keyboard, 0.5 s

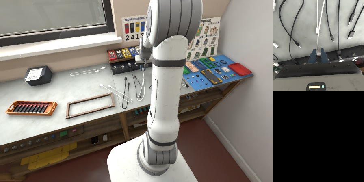R 46 511 633, -4 96 26, -99 0 -13, 15. Base. Camera 572, 0 77 64, 100 0 0

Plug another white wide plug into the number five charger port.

> d15 f21 w35 q8 x15
